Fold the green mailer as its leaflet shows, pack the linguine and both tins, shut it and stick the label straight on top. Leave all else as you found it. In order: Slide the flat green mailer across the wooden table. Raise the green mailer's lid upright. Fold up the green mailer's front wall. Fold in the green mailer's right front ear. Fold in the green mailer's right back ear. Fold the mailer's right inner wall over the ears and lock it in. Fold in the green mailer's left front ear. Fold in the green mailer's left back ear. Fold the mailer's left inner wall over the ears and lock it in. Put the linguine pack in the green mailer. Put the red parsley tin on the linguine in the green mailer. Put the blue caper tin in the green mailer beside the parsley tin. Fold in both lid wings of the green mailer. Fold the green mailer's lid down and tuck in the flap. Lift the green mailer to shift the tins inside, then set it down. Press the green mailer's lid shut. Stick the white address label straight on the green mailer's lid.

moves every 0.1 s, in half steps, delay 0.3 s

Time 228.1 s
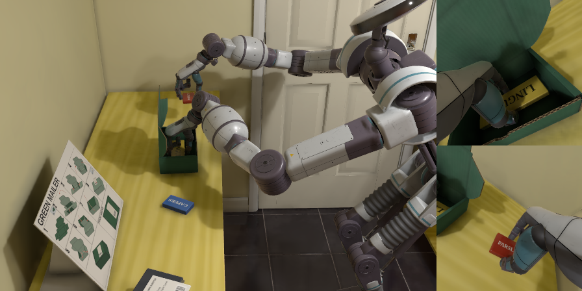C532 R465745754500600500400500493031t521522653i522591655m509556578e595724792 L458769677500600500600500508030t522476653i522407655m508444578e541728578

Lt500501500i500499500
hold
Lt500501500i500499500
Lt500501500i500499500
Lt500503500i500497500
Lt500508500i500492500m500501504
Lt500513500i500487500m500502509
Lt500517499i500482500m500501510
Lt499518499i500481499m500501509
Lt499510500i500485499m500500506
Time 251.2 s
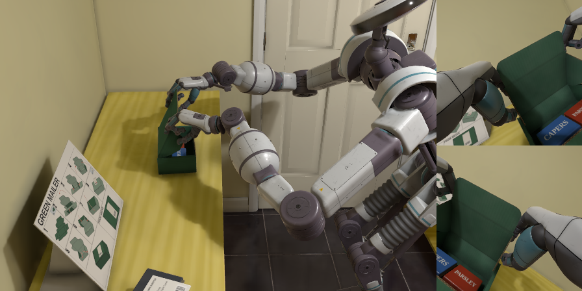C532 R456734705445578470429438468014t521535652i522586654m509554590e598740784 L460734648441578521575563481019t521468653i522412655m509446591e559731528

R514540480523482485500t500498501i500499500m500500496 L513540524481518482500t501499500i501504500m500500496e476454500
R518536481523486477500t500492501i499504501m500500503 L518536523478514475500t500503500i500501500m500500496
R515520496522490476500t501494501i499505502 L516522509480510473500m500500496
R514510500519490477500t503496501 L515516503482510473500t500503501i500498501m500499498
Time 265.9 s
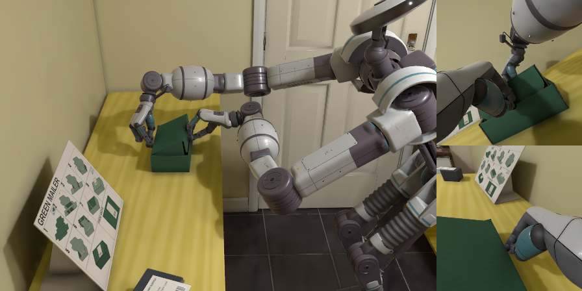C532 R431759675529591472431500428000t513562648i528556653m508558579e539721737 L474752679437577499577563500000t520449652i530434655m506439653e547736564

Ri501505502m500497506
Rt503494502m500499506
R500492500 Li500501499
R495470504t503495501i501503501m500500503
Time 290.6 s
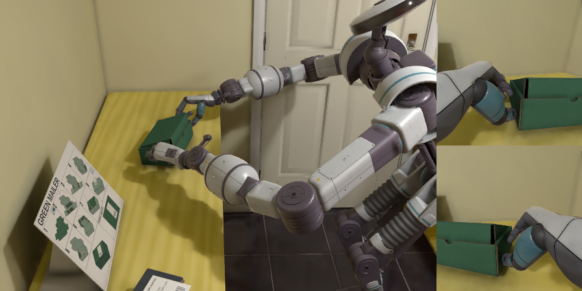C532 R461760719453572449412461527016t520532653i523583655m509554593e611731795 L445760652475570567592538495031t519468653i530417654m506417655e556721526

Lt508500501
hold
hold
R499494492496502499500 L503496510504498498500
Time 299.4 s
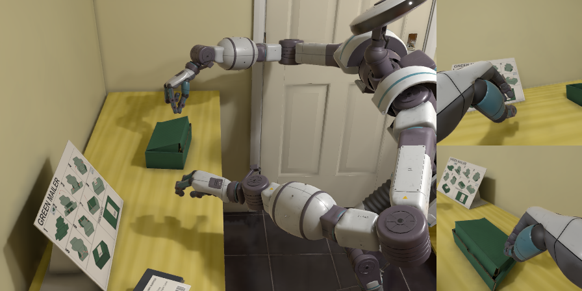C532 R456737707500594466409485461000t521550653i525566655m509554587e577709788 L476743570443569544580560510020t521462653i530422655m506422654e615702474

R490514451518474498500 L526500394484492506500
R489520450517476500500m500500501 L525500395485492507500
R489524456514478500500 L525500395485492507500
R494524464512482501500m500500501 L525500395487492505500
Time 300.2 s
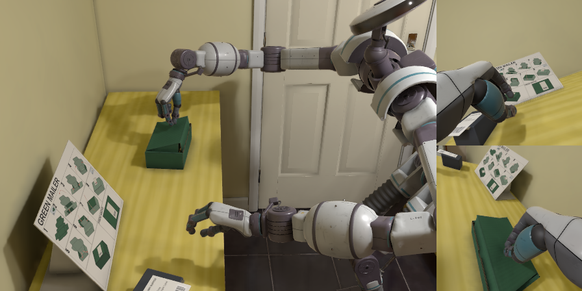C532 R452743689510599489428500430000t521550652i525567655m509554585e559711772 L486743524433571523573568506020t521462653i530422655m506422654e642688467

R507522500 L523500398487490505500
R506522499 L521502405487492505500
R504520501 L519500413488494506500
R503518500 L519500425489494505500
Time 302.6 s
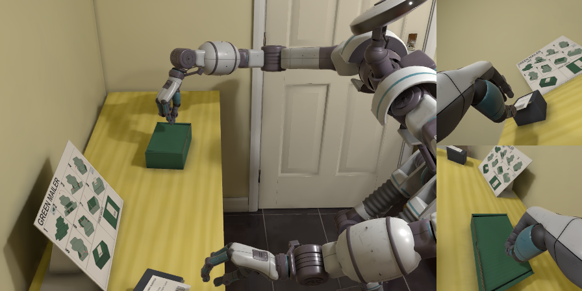C532 R450742700506600494431500427000t519552652i525565654m509556579e561709774 L496742483426567502567574500020t521462653i530422655m506422654e654676467

R481490545507494507500t502499500i501501501m500501497
R488494528t502498499i501501500m500499502
Rm500498505
Rt501500499m500498507
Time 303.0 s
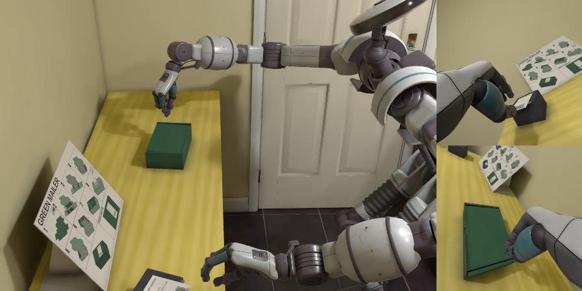C532 R445739710502600498434499424000t520552652i526566655m509557576e560706776 L496742483426567502567574500020t521462653i530422655m506422654e654676467

Rt501506498i501495498m500499506
Rt502517494i502484493
Rt500492501i499504501m500500511
Rt500488502i498512502m500499509 L492510497499498504500
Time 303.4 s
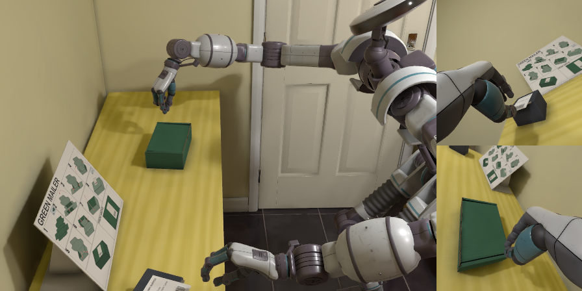C532 R444739712500600499435500424000t520549651i527566655m509555582e560706776 L496742483426567502567574500020t521462653i530422655m506422654e654676467

Rt500484502i498516502m500500507 L480526493498498513500
Rt501489501i498513501m500500502 L471542492498498520500
Ri499506500 L464548492498498523500
Rt501499500i499501499 L461546492499498522500e448558505
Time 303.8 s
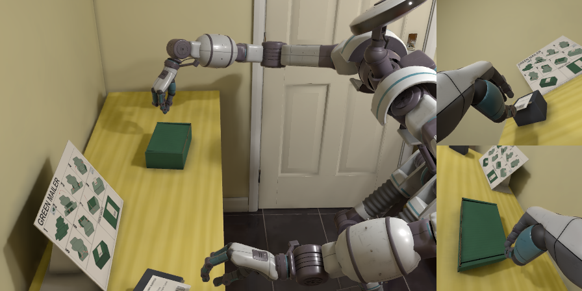C532 R444739712500600499435500424000t520543652i526572655m509554591e561706776 L495743483424565501565576500020t521462653i530422655m506422654e652679467

L457538494500498517500
L452524498500498514500
Rt500501500i499499500 L454518499
L462506498
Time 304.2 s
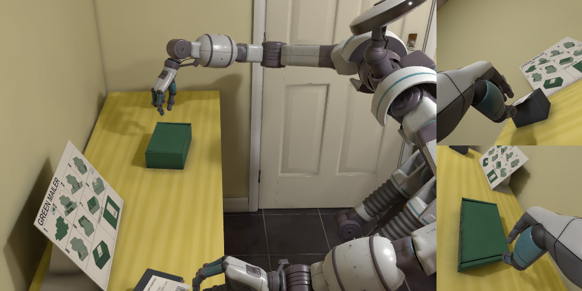C532 R444739712500600499435500424011t521535652i524580655m509554592e560706776 L487752481415553500553585500020t521462653i530422655m506422654e642691468

L471500499
Rt500501501 L483500500
hold
L498500499
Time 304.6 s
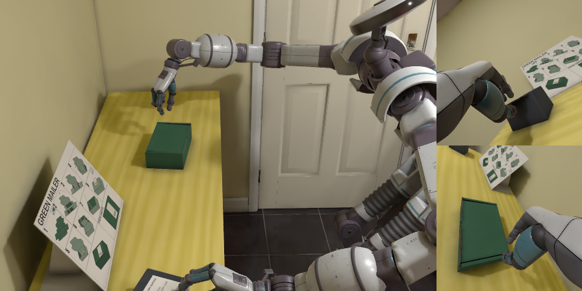C532 R444739712500600499435500424010t521536653i523579655m509554592e560706776 L477755480413549499549587500020t521462653i530422655m506422654e635697469

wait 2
Lt500496500i500505500m500503500
Lt500494500i500506500m500504500
Li500507499m500504500
Lt500495500i500507499m500504500
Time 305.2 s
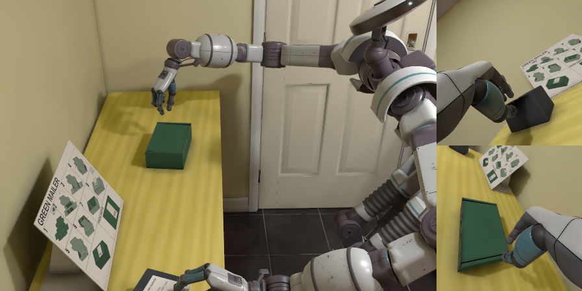C532 R444739712500600499435500424009t521537653i523579655m509554592e560706776 L476755480413549499549587500020t521462653i530422655m506422654e634698469

Lt500495500i500506500m500504500
Lm500504500
Lt500495500i500499500m500505500
Lt500500499m500505500
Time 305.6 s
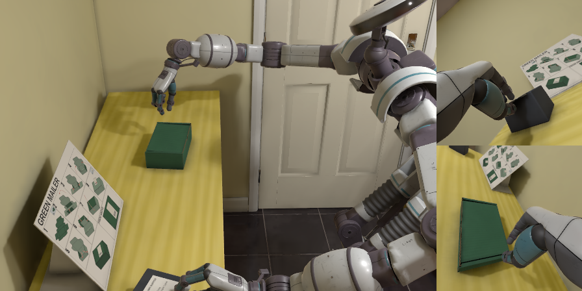C532 R444739712500600499435500424009t521537653i523579655m509554592e560706776 L476755480413549499549587500006t522455653i530431655m506428654e634698469

Lm500505500
Lt500496499i500505499m500500499
Lt501488497i500509498m500501498
Lt501483495i500511497m500502498
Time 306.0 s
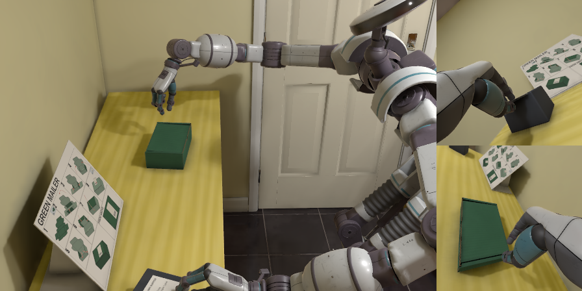C532 R444739712500600499435500424009t521537653i523579655m509554592e560706776 L476755480413549499549587500004t521455653i530430655m506432655e634698469

Li500511496m500504498
Lt501488496m500505498
hold
hold
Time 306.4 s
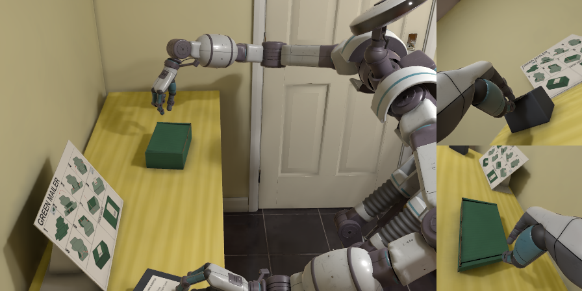C532 R444739712500600499435500424009t521537653i523579655m509554592e560706776 L476754480412548499548588500000t522450652i530433655m506431654e634698469

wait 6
L500502500
L500500500
L500496500
L502494501500500500500
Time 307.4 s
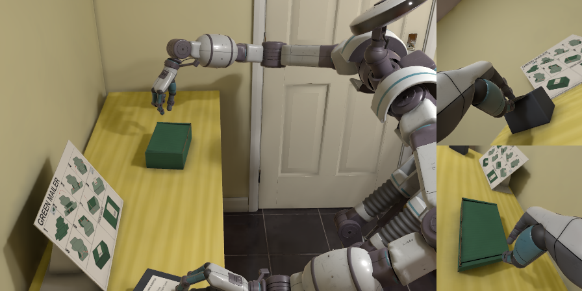C532 R444739712500600499435500424009t521537653i523579655m509554592e560706776 L476754480412548499548588500000t522450652i530433655m505431654e634698469

L510470500
L523430499
L539400500
L548394505t501491497i499510496m501505498
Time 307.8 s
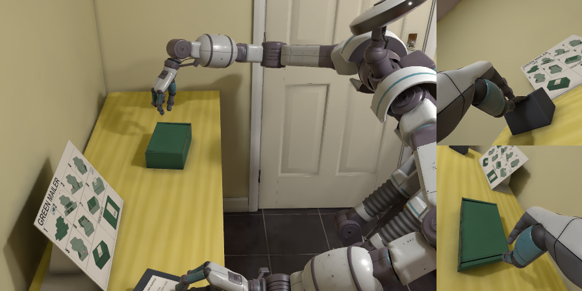C532 R444739712500600499435500424009t521537653i523579655m509554592e561706776 L477750480412548499548588500000t522449652i530434654m505432654e635696469

L540410526
L525434559501500498500
L505462589
L491484604
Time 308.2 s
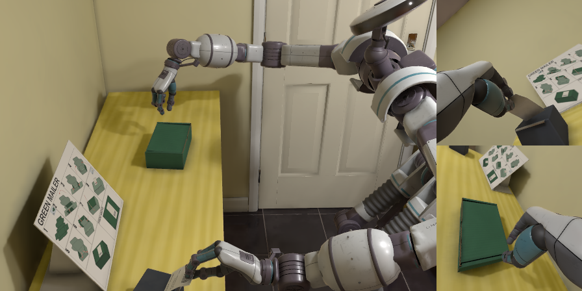C532 R444739712500600499435500424009t521537653i523579655m509554592e560706776 L486729484412548499548588500000t522449652i530434654m506432654e648683467

L482496609500498500500
L480500608
L479500610
L479498610501500498500e445536508
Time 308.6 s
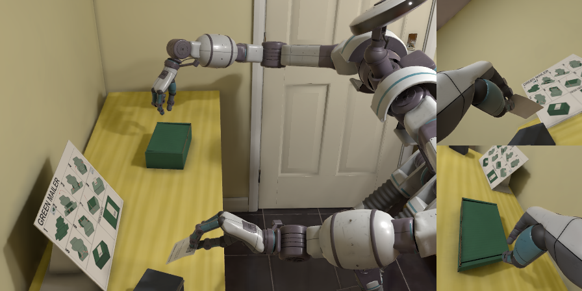C532 R444739712500600499435500424009t521537653i523579655m509554592e560706776 L484726503413549498549587501000t522449652i530434654m506432654e645685467

L480498611
L480496611498500499500
L482500609498498499500
L480498608e424546525
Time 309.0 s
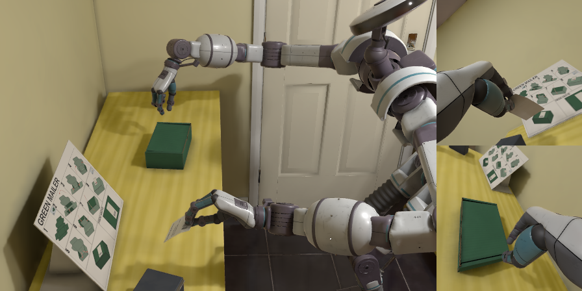C532 R444739712500600499435500424009t521537653i523579655m509554592e560706776 L480726529413550497550587502000t522449652i530434654m506432654e634693469

L479500610501500498500e422544528
L479498610e420546534
L482500609500498497500e415548541
L482500609e415548545
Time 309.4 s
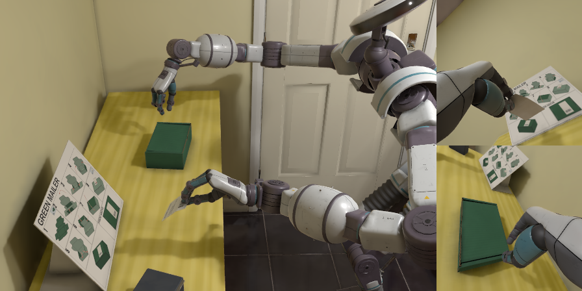C532 R444739712500600499435500424009t521537653i523579655m509554592e560706776 L476725549414551496551586502000t522449652i530434654m506432654e619703473

L482498609e414550552
L479498610e414546557
L480498608501498498500e413546564
L480498608e413540571
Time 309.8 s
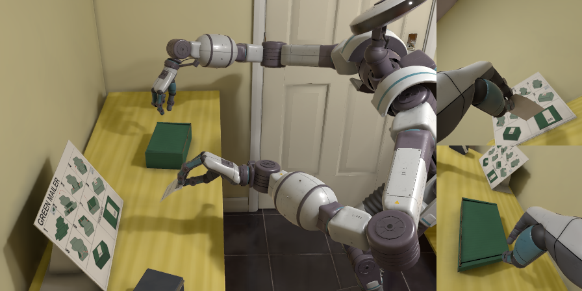C532 R444739712500600499435500424009t521537653i523579655m509554592e560706776 L472725573415552495552586502000t522449652i530434654m506432654e601713483

L480500611e415538575
L480500611498500499500e419536580
L482498609498498499500t502492498i499511496e421534584
L482496609500498500500e425528589
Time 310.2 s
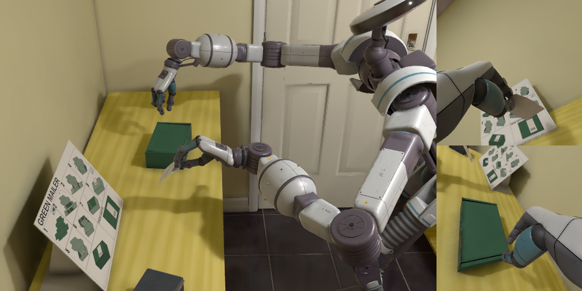C532 R444739712500600499435500424009t521537653i523579655m509554592e560706776 L467725596415553495552585503000t522449652i530434654m506432654e583722497

L482498609e430526593
L482498609501498498500e435522596
L482500609e438520598
L480498611e443516602
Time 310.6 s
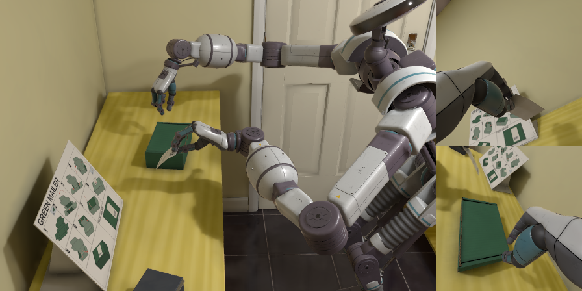C532 R444739712500600499435500424009t521537653i523579655m509554592e560706776 L463725620415553494553585504000t522450653i529435654m506432654e567728516

L480500608498500499500e447512602
L480498608e453508604
L482500609501498498500e457506607
L482498609501498498500e463502608
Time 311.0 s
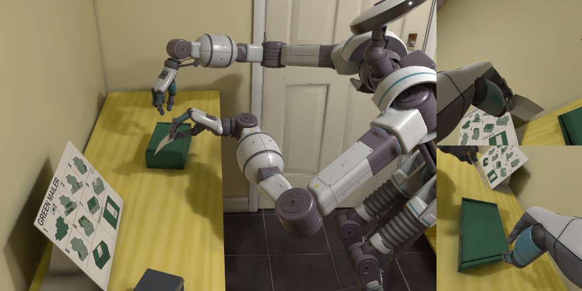C532 R444739712500600499435500424009t521537653i523579655m509554592e560706776 L459724643416554493554584504000t522450653i529435654m506432654e554732538

L482498609e467500609
L482496609500500500500e473496608
L483504608e478498607
L484514606500500500500e486498607
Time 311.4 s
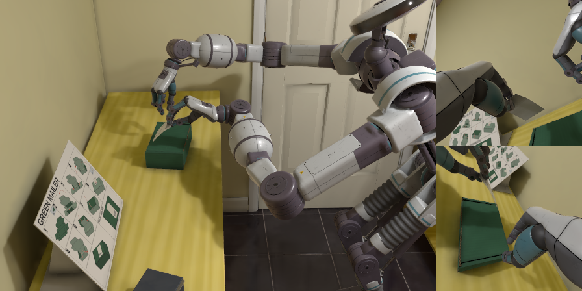C532 R444739712500600499435500424009t521537653i523579655m509554592e560706776 L455724666417555492555583505000t522450653i529435654m506432654e546733561

L490534581e496508583
L500550542501500498500e507518542
L506558509e513526509
L510544497e511520498
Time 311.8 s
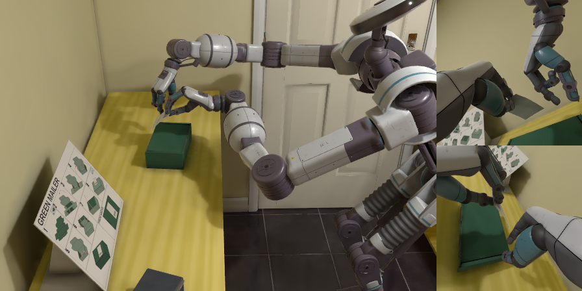C532 R444739712500600499435500424009t521537653i523579655m509554592e560706776 L452727688417555491555583505000t522450653i529435654m506432654e543733583

L512534496
L514528500
L516528499
L517526497
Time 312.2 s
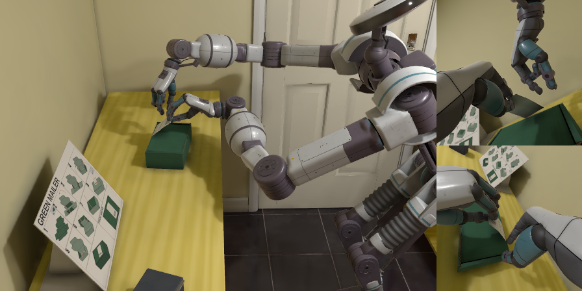C532 R444739712500600499435500424009t521537653i523579655m509554592e560706776 L453737689418556491556583506000t522450653i529435654m506432654e545737583

L517526497
L517526497e508510496
L511520498
L506510499
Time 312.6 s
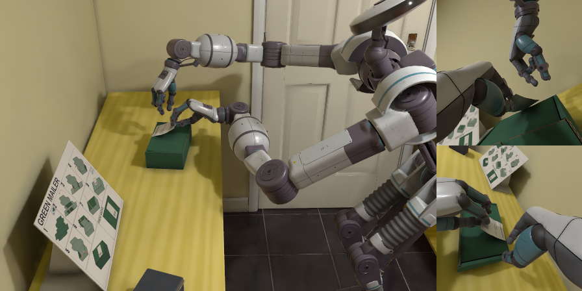C532 R444739712500600499435500424009t521537653i523579655m509554592e561706776 L458744689418556491556583506000t522450653i529435654m506432654e548741583

hold
hold
L500496500497498500500
L499490502496494499500
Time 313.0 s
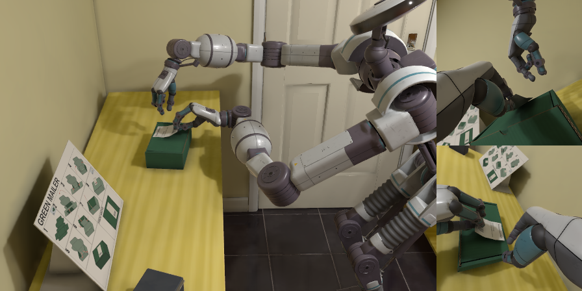C532 R444739712500600499435500424009t521537653i523579655m509554592e561706776 L459746688418556491556583506000t522450653i529435654m506432654e548742582

L502492504490488500500
L504498508487484501500
L506506509490486500500
L503510502494492501500
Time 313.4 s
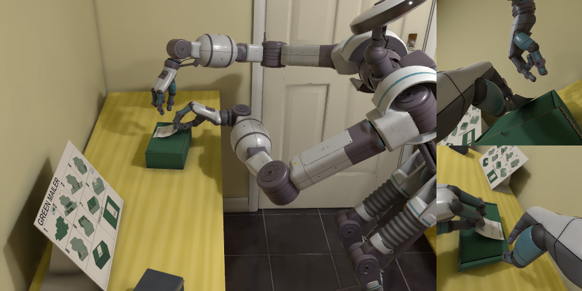C532 R444739712500600499435500424009t521537653i523579655m509554592e561706776 L459745688418555484555583505000t522450653i529435654m506432654e548741585

L503508500497496500500
hold
hold
hold
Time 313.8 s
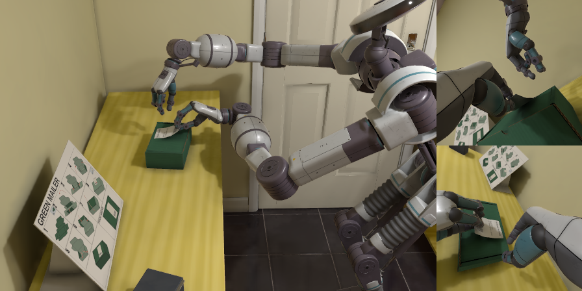C532 R444739712500600499435500424009t521537653i523579655m509554592e561706776 L460746689419554477555584505000t522450653i529435654m506432654e548742590

R497506480 L497500500
R493512458 L496502502
R492518435 L500506500
R490518424 L503508500
